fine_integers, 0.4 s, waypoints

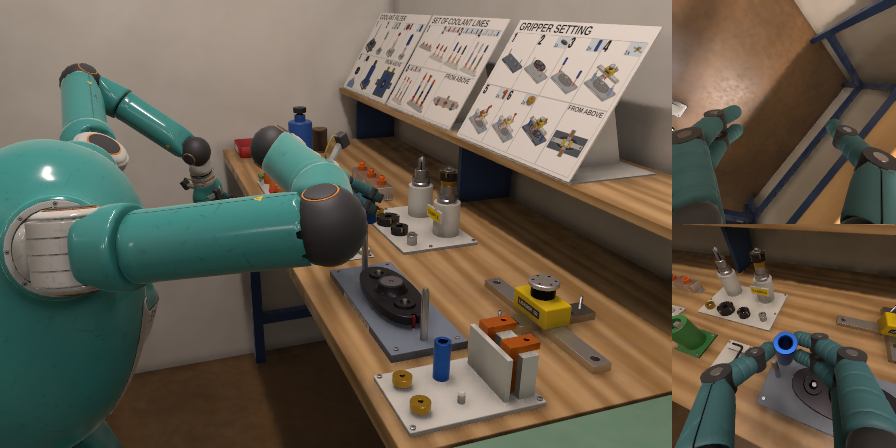R 546 -7 1068, 78 30 -55, 36 -93 0, 17, tips 0 -17 145, 12 17 146, -12 17 146. L 325 533 856, 18 30 -94, 74 58 33, 94, tips 0 56 146, 12 -54 147, -12 -55 147. Base. Camera 178 -997 1417, 28 89 -35, 95 -30 -1
54601,-722,106837,-25789,-4766,-13937,1722,0,-1688,14484,1152,1740,14618,-1152,1749,14646,32459,53278,85588,13061,27638,5471,9374,0,5627,14563,1151,-5443,14675,-1152,-5470,14664,0,0,0

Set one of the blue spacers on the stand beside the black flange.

54651,1143,105831,-25710,-4874,-13952,252,0,-914,14228,1152,1155,14428,-1151,1072,14447,32439,53260,85604,13145,27624,5421,9420,0,5663,14552,1152,-5418,14658,-1151,-5539,14652,-1,7,0
